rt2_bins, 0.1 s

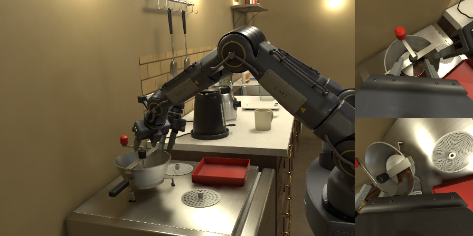R 666 -127 126, 18 34 -92, -43 -82 -38, 32. L 694 -22 170, 51 -40 -76, -62 -79 0, 55. Base. Camera 178 973 516, 36 -91 -23, -93 -35 -6

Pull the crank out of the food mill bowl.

0 130 131 118 128 128 128 181 132 125 122 128 128 128 127 128 128 128
